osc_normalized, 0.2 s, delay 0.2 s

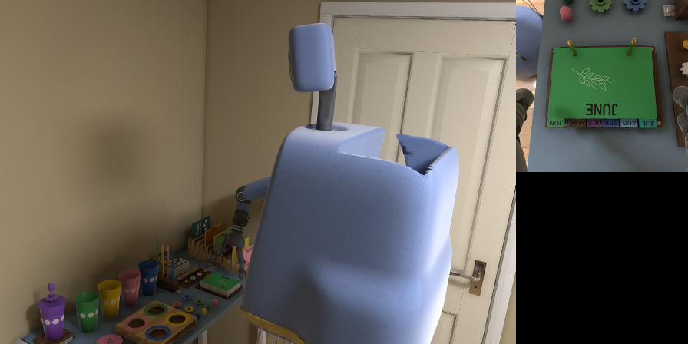R 683 -551 71, -3 51 -86, 100 -4 -6, 152, tips 0 -90 177, 15 89 176, -15 100 172. Base. Camera -346 992 1034, 48 -84 -26, -86 -51 6

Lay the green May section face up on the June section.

[0.094, -0.117, 0.163, -0.175, -0.186, 0.245, -1.00, 0.000, 0.000, 0.000, 0.000, 0.000, 0.000, 0.000, -0.024, 0.017, 0.000, 0.000, 0.000]
